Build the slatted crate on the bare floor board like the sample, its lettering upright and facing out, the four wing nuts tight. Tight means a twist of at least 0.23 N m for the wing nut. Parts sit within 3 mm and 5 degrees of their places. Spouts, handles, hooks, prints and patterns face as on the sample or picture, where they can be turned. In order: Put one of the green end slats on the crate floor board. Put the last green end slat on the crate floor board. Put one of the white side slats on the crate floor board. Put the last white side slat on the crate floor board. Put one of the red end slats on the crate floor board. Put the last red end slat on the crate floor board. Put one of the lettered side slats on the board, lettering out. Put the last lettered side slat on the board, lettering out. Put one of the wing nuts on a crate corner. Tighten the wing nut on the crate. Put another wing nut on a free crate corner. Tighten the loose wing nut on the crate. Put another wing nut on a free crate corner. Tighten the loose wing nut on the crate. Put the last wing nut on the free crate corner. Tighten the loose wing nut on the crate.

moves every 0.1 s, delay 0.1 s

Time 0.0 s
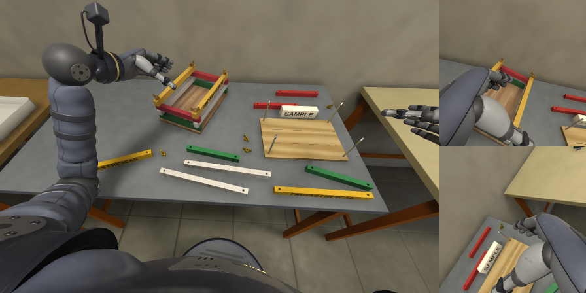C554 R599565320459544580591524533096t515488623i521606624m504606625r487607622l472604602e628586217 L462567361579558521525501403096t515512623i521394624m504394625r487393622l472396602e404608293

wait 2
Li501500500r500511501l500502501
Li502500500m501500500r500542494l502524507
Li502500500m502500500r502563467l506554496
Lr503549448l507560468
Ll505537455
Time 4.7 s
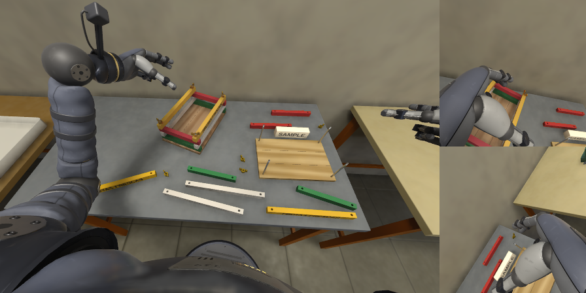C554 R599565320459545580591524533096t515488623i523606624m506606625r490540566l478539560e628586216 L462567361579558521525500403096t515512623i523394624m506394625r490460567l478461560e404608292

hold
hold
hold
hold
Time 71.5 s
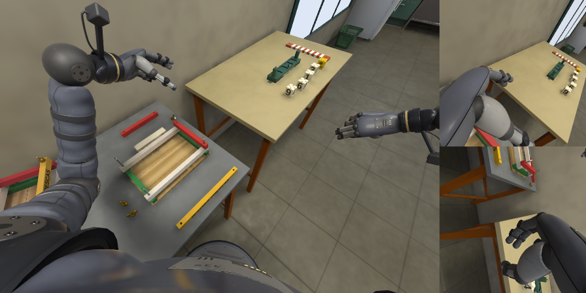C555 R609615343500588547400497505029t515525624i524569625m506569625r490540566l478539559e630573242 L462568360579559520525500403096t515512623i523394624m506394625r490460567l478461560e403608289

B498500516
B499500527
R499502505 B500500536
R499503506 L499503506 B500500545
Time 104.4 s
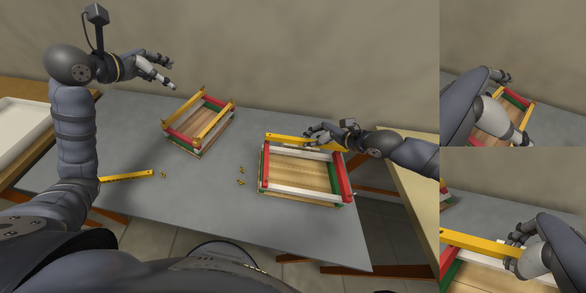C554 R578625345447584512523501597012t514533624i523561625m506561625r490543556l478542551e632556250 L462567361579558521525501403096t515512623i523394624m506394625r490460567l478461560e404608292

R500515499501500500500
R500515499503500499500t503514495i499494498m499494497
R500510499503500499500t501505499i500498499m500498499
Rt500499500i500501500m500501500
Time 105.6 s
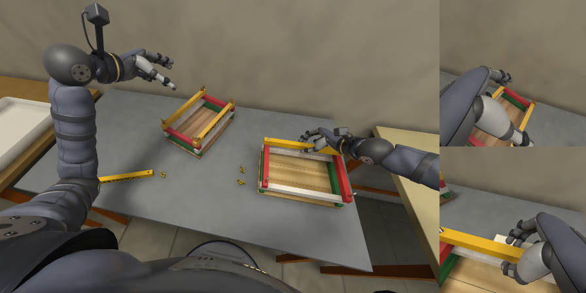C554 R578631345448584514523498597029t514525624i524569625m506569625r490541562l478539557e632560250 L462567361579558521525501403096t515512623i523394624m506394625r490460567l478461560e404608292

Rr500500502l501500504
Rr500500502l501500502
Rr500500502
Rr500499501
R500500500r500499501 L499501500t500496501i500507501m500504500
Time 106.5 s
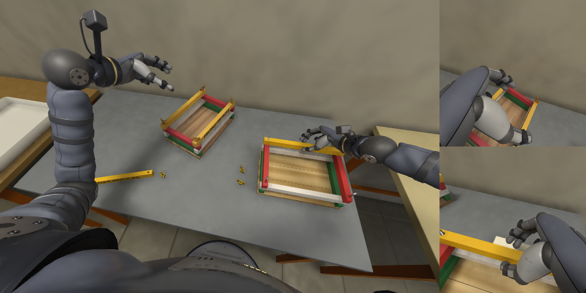C554 R578627345450585516523496597029t515524624i524569625m506569626r490540566l479539561e632559248 L458572360577560520524501403075t515499624i523411626m506407625r490460567l478461560e401610287

R505477507508502487500e501497497 L464534491499501505500t500487500i500510500m500512500
R506480508510502486500l500500499 L463537489499501505500t500487500i500511500m500512500
R507483509510502485500 L463538488498501506500t500489500i500512500m500512500
R507485509510502485500 L463537487498501506500t500490500i500506500m500512500
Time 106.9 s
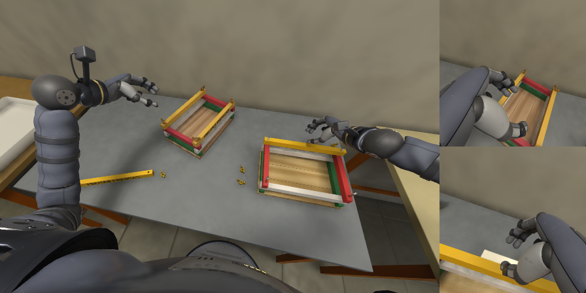C554 R582618349469591529523478595029t515524624i524569625m506569626r490540566l479539560e633558247 L442587356573566517523500403044t515483624i524425626m506423625r490460567l478461560e395614270

R507485509511502485500 L463537485499502506500t500493500i500505500m500505500
R506487508511502485500 L463537483499502506500t500498500m500504500
R506487508511502486500 L464537481498501506500t500501500m500501500e501507463
R506488508511501486500 L465537480498501505500t500496499i499504499m500504499r500500499l501500499
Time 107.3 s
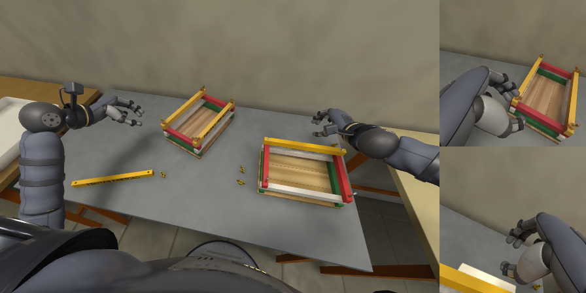C554 R586612354490589544519459589029t515524624i524569625m506569626r490540566l479539560e633560248 L426603349567573515521501402033t515478624i524430626m506430625r490460567l478461560e394617253

R506489508510501487500 L466537479498501505500t500498500i500501500m501500500l501500500
R505491507509502488500 L467536478499501506500t500496499i500502499m500502499l500500499
R504493505507501491500 L467536476499501506500t500500501i500499500m500499500l500500501
R502496503505501495500 L467536475498501506500l500500501
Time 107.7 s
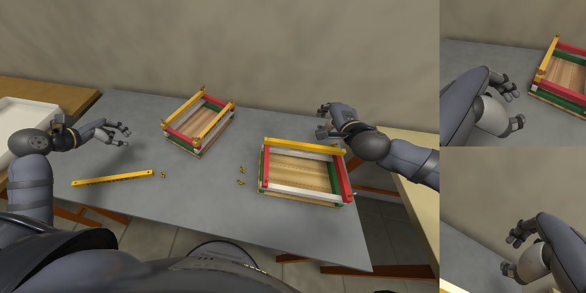C554 R588608357506583555512445582029t515524624i524569625m506569626r490540566l479539560e632562249 L411619339562578512519500402027t515475624i524432625m506432625r490460566l479461559e395618238

R502499501 L468536474499501506500l501500500
R501500500501500499500 L470536473499502505500
L473534473499502505500i500499500
R500500500 L476530475499501505500
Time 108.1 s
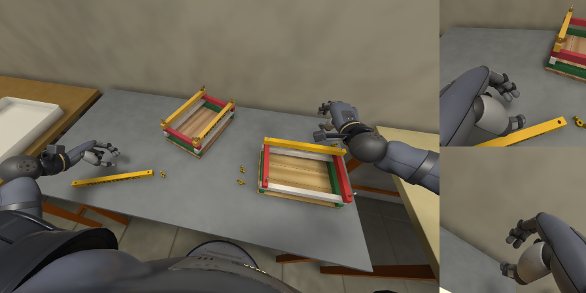C554 R589607357508582557511442581029t515524624i524569625m506569626r490540566l479539560e632563249 L398634328556583510517500401029t515476625i523431625m506431625r490460566l479461560e398618226

L483523481499500504500
L489514488
L495506495
L499502498499501501500
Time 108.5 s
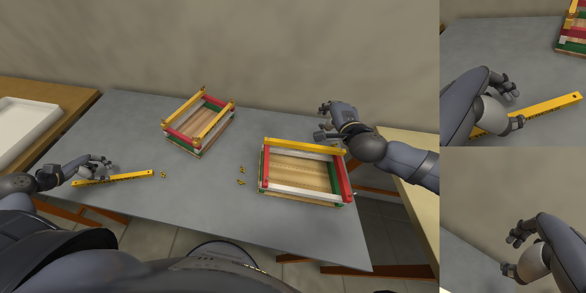C554 R589607357508582557511442581029t515524624i524569625m506569626r490540566l479539560e632563249 L393641322553584509517500401030t515476625i523431625m506431625r490460566l479461560e400617221

hold
L500500500500500500500
L500501500
L500506501
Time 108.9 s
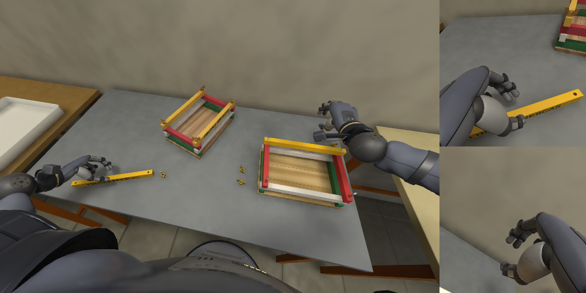C554 R589607357508582557511442581029t515524624i524569625m506569626r490540566l479539560e632563249 L392642322552585509517500401030t515476625i523431625m506431625r490460566l479461560e400617221

L500513501
L500519501
L500521500
L500519500
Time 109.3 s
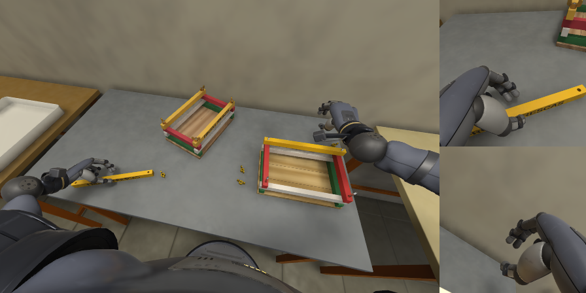C554 R589607357508582557511442581029t515524624i524569625m506569626r490540566l479539560e632563249 L392649322552585509517500401030t515476625i523431625m506431625r490460566l479461560e402619222

L500515500
L500508500
hold
Lm500499501
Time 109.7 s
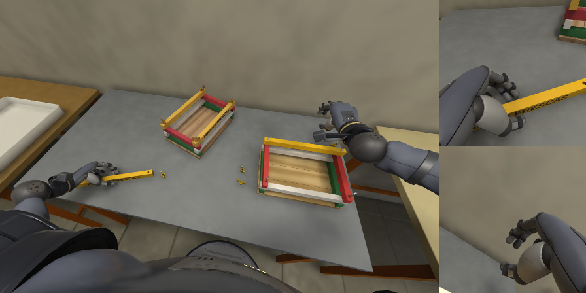C554 R589607357508582557511442581029t515524624i524569625m506569626r490540566l479539560e632563249 L392653322552585509517500401030t515476625i523431625m506431625r490460566l479461560e403619222

Lt500494499i500503500m500503501
Lt500493499i500511500m500511500
Li500511500m500511500
Lt500496500i500505500m500505500
Lt500501500m500499500
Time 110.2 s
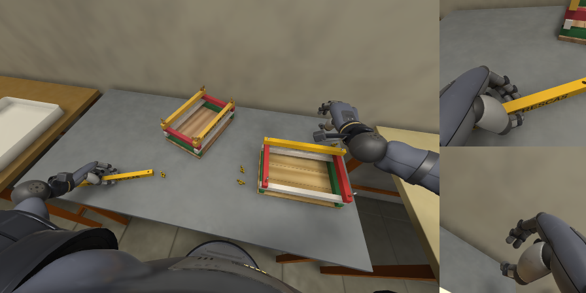C554 R589608357508582557511442581029t515524624i524569625m506569626r490540566l479539560e632563249 L392653322552585509517501401016t515470624i524440626m507440625r490460566l479461560e403619222

Lt501492498i499503499m500502499r500500499l500500499
Lt501484494i499507497m499506497r500500497l500500497
Lt502479493i499510496m499509496
Lt502482494r500500497l501500497
Lt502482494i498510497m499509497r500500497
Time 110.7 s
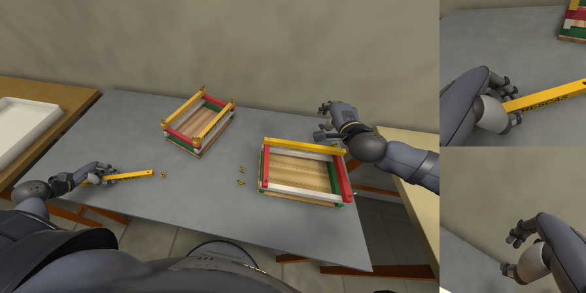C554 R589608357508582557511442581029t515524624i524569625m506569626r490540566l479539560e632563249 L392653322552585509517500401013t515468623i524440625m506440624r490460563l479461557e403619222

Lr500500497l500500498
Lr500500497l500500498
hold
L500500500r500499497l500499498
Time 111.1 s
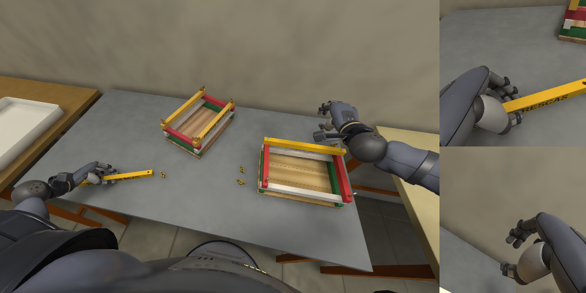C554 R589607357508582557511442581029t515524624i524569625m506569626r490540566l479539560e632563249 L392653322552585509517500401013t515468624i523440625m506440624r491460559l479461554e403619222

L500494500
L499486500
L499471500t501487497i499507498m500506498r499499499l500499499
L500458500e489494501
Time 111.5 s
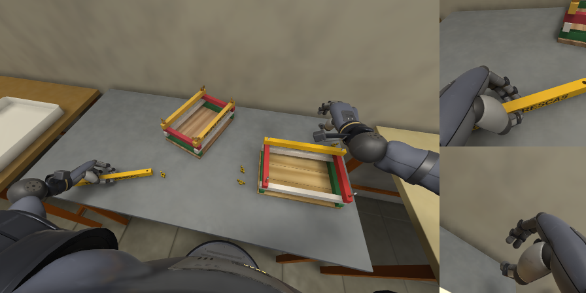C554 R589607357508582557511442581029t515524624i524569625m506569626r490540566l479539560e632563249 L392646322552585509517500401013t515468624i523440625m506440625r490459557l479460552e401618222

L501450500t502485495i499508497m500507497r499499499l500499499
L500447500t502483494i499509497m500508496r500498499l500499499
L500449500t502481493i499510496m500509496
L500454500
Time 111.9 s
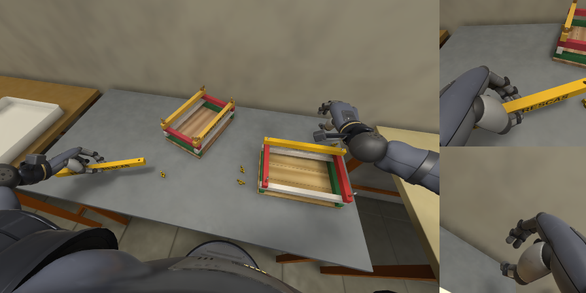C554 R589607357508582557511442581029t515524624i524569625m506569626r490540566l479539560e632563249 L392625322552585509517500401013t515468624i524440625m506440625r490457556l478458551e394614223

L500466500
L500479500
L500490501
hold
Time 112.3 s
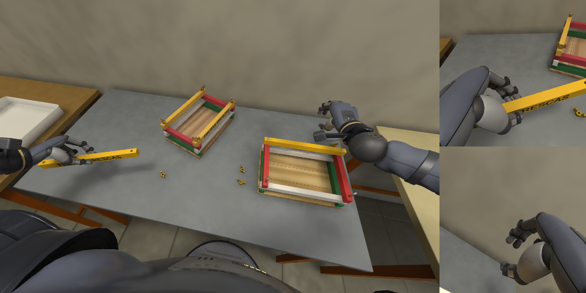C554 R589607357508582557511442581029t515524624i524569625m506569626r490540566l479539560e632563249 L392614322552585509517500401013t515468624i524441625m507440625r490457556l478458551e389611226

L500500500
hold
B500500499
B500500489
B500500472
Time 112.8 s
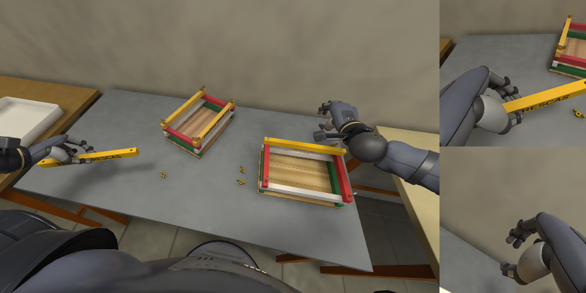C554 R589607357508582557511442581029t515524624i524569625m506569626r490540566l479539560e632563249 L392615322552585509517500401013t515468624i524441625m507440625r490457556l478458551e389611226

R501500499 L501499501 B500500455
B500500451
R502500499 B500500459
B500500478
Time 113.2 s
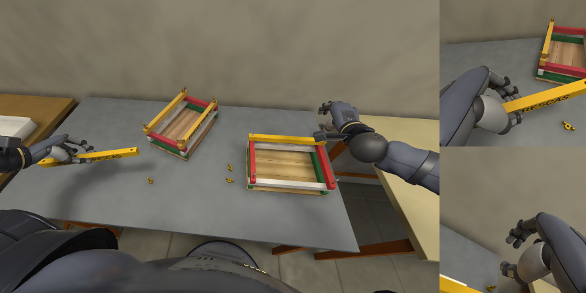C554 R589607357508582557512442581029t515524624i524569625m506569626r490540566l479539560e632563248 L392614322552585509517500401012t515468624i524441625m507440625r490457556l478458551e389611226

L498501499
R497500501
R498500501
hold
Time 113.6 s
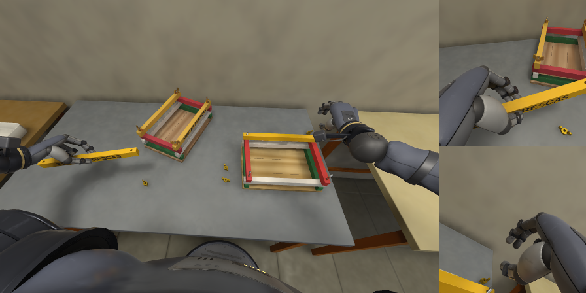C554 R589607357508582557511442581029t515524624i524569625m506569626r490540566l479539560e632563249 L393615322552585509517500401012t515468624i524441625m507440625r490457556l478458551e390611226

hold
Lt503481493i498509497m499509496
hold
hold
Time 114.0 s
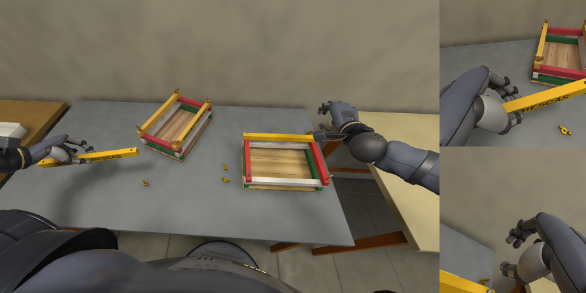C554 R589607357508582557511442581029t515524624i524569625m506569626r490540566l479539560e632563249 L392615322552585509517500401013t515468624i524440625m506440625r490457556l478458551e389611226

hold
hold
L504499506
L509500514
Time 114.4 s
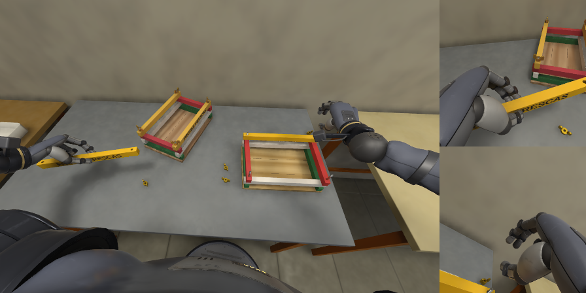C554 R589607357508582557511442581029t515524624i524569625m506569626r490540566l479539560e632563249 L393615323552585509517500401013t515468624i524440625m506440625r490457556l478458551e389611227

L518500525500501500500
L526500534500502500500
L533499540
L538499540500501500500
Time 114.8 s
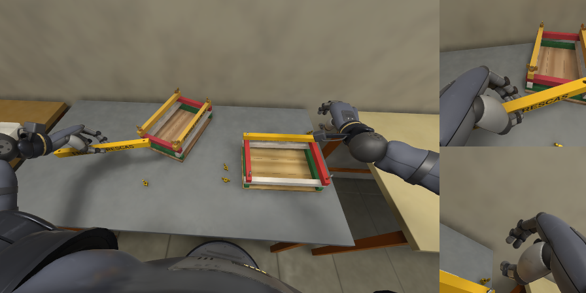C554 R589607357508582557511442581029t515524624i524569625m506569626r490540566l479539560e632563249 L403615336553585507515500401012t515468624i524440625m506440625r490457556l478458551e386610237

L542499538501502500500
L545499535
L547499532501501501500
L549499530501501501500e509504539
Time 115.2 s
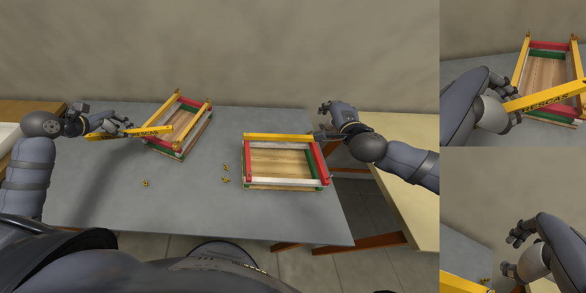C554 R589607357508582557511442581029t515524624i524569625m506569626r490540566l479539560e632563249 L422615352552585506512500401012t515468624i524440625m506440625r490457556l478458551e385609253

L551499526501502500500e515507539
L554499522
L555500519500501500500
L555500515500502500500
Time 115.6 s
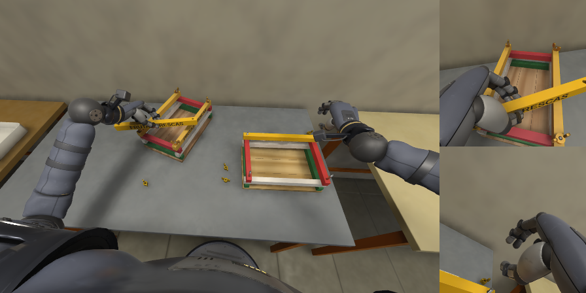C554 R589607357508582557511442581029t515524624i524569625m506569626r490540566l479539560e632563249 L444615361552585505510500400012t515468624i524440625m506440625r490457556l478458551e392612270

L556499512
L556500508501501500500
L557500504501502500500
L557500500
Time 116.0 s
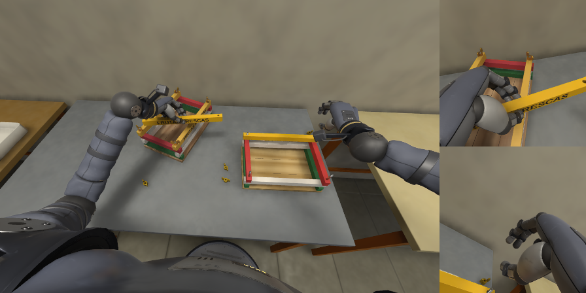C554 R589607357508582557511442581029t515524624i524569625m506569626r490540566l479539560e632563249 L468615365552586504507501400012t515468624i524440625m506440625r490457556l478458551e405616281

L556499497500502499500
L556500493
L556500490501502500500
L555500487
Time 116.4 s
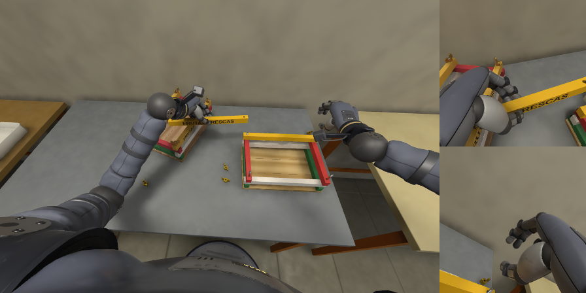C554 R589607357508582557511442581029t515524624i524569625m506569626r490540566l479539560e632563249 L492615363552585503504501400012t516468624i524440625m506440625r490457556l478458551e421619288

L553500483500502500500
L552501479
L551501476500502500500e530501504
L550501474e518494512
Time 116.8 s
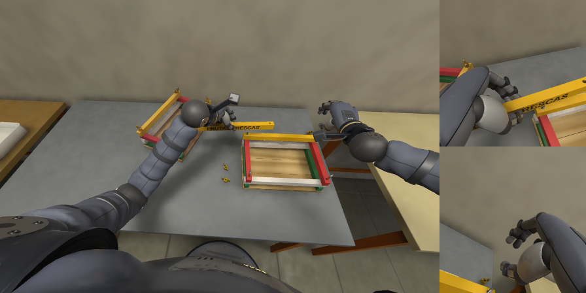C554 R589607357508582557511442581029t515524624i524569625m506569626r490540566l479539560e632563249 L515615354552586502502501400012t516468624i524440625m506440625r490457556l478458551e436621290

L548501471500502500500t501482494e511488519
L546501468e511485521
L544501465500502500500e517489515
L542502462e527497503
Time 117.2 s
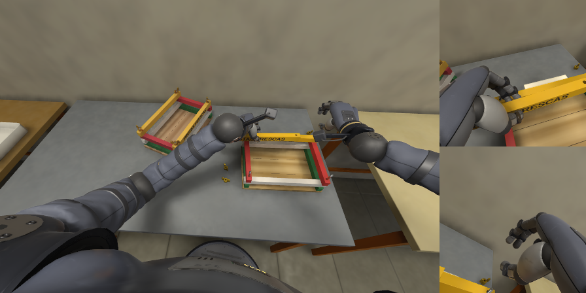C554 R589607357508582557511442581029t515524624i524569625m506569626r490540566l479539560e632563249 L535616341552586501500502400013t515468624i524440625m506440625r490457556l478458551e442616297

L539502459500502500500e532504493
L537502457500502500500e533506489
L532504458500502500500e530506487
L527505461e523501493
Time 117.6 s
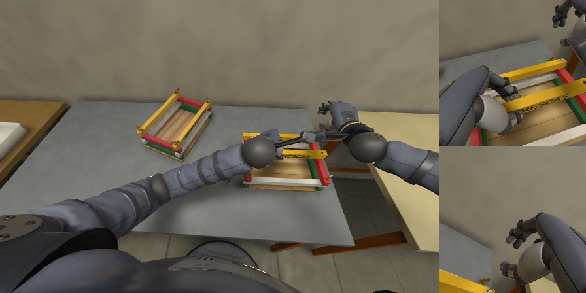C554 R589607357508582557511442581029t515524624i524569625m506569626r490540566l479539560e632563249 L551617323551586500497502400013t515468624i524440625m506440625r490457556l478458551e455618294

L519505470500501500500e513495502
L511504481e505492508
L504503492e501495507
hold
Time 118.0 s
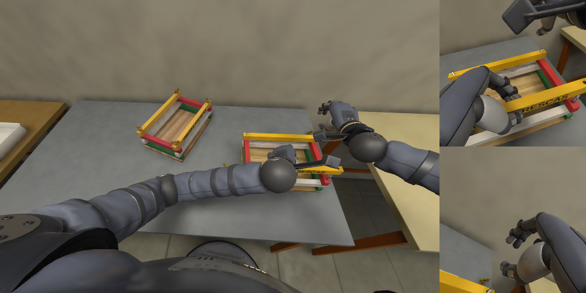C554 R589607357508582557511442581029t515524624i524569625m506569626r490540566l479539560e632563249 L557620314551586500496502400013t515468624i524440625m506440625r490457556l478458551e459616295

hold
hold
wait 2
L499503499
L499506499
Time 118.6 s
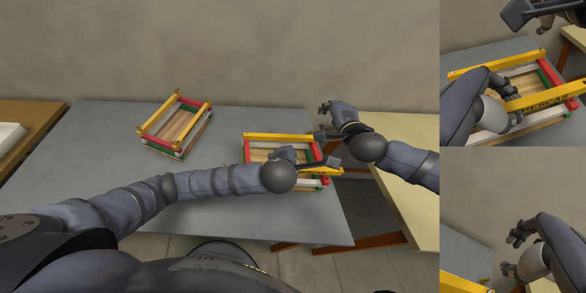C554 R589607357508582557511442581029t515524624i524569625m506569626r490540566l479539560e632563249 L557620314551586500496502400013t515468624i524440625m506440625r490457556l478458551e459616295

L499507499
L499507499501500500500
L499507499
L499506500
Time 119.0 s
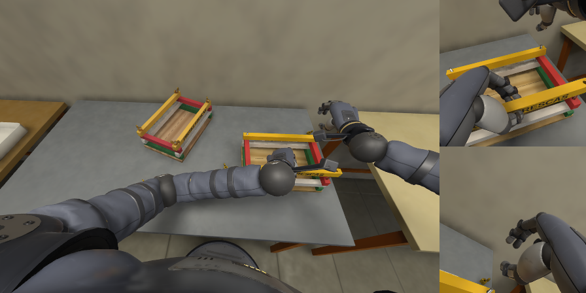C554 R589607357508582557511442581029t515524624i524569625m506569626r490540566l479539560e632563249 L556623314551586500496503400013t515468624i524440625m506440625r490457556l478458551e457617294

L500504500
L500501500
hold
hold
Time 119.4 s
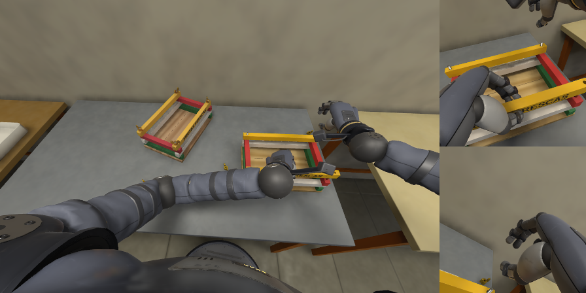C554 R589607357508582557511442581029t515524624i524569625m506569626r490540566l479539560e632563249 L556624314551586500496503400013t515468624i524440625m506440625r490457556l478458551e457618294

hold
L500499499502500500500
L500500498503500499500
L499506498
L499512500
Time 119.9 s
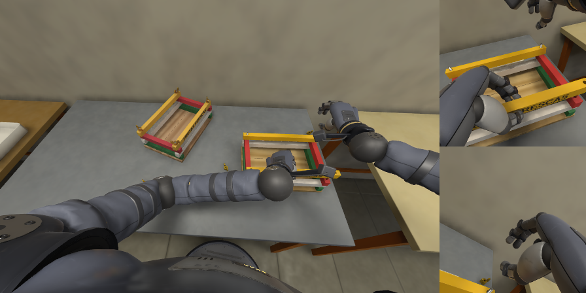C554 R589607357508582557511442581029t515524624i524569625m506569626r490540566l479539560e632563249 L556625313552585503496506400013t515468624i524440625m506440625r490457556l478458551e456618293

L500515501498500501500
L500515501497500501500t501486496i499508498m499507497
L500509501498500500500t500495499i500503499m500503499
Lt500501500i500499500m500499500
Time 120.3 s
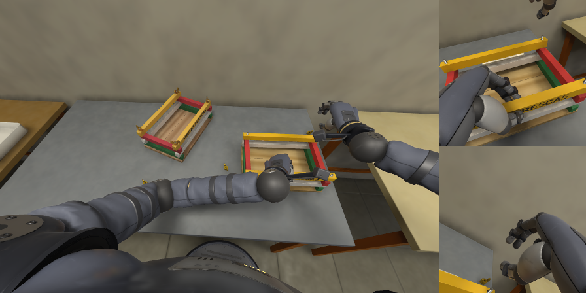C554 R589607357508582557511442581029t515524624i524569625m506569626r490540566l479539560e632563249 L556631314551586500496503400014t515469624i524440625m506440625r490457556l478458551e455619292

Lt500501500i500497500m500498500
Lt500502500i500496500m500496500
Lt500503500i500496500m500496500
Lt500506500i500494500m500493500r500502504l501502502
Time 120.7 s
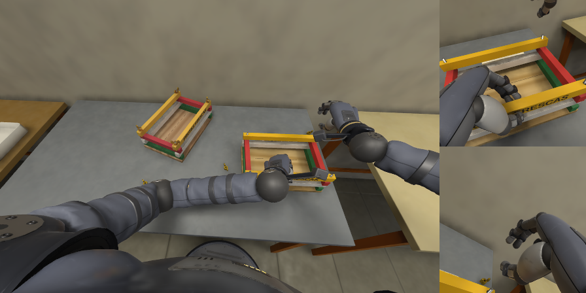C554 R589607357508582557511442581029t515524624i524569625m506569626r490540566l479539560e632563249 L556631314552586500496503400020t515471624i524436625m506436625r490457556l478458551e455619292

Lt500504500i500495500r500501504l500501503
Lr500502507l500502506
Ll500500504
Lr500500503l500500502
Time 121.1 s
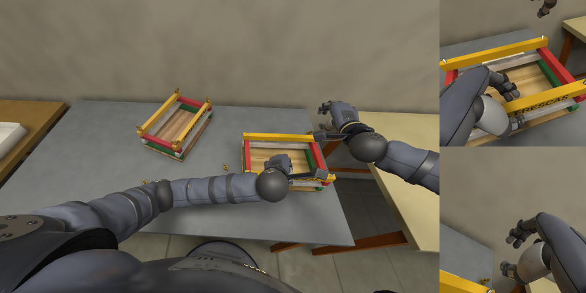C554 R589607357508582557511442581029t515524624i524569625m506569626r490540566l479539560e632563249 L556630314552586500496503400029t514475624i524431625m506431625r490460563l478460556e455619292

Lr500500502l501500502
Lr500500502l500500502
hold
Lr500500501l500500501
R499500500t500503501i500497501m500495500
R497501498499498500500t500504501 L500494500e501496505
R493503496497496500500t500504500i500496500m500494500 L498488501500501500500l501501501
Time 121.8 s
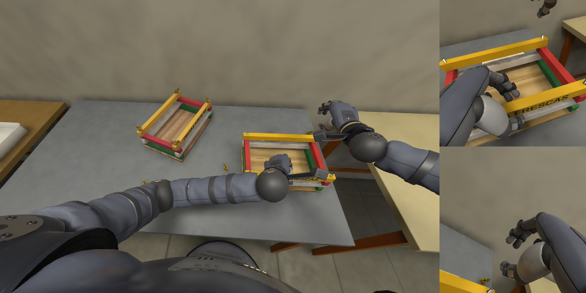C554 R588607357508582557511442581026t515526624i524568626m506566626r490540566l479539560e632563249 L556630314551586500496503400029t514476624i524431625m506431625r490460566l478460559e455619292

R488507493493494501500t500506500i500494500m500494500 L492484503500505502500
R482511490490491501500t500505500i500494500m500494500 L485486506500510505500
R477513489489488500500t500505500i500494500m500494500 L479487510500514506500
R475515488488487500500t500505500i500494500m500494500 L476489512501516507500
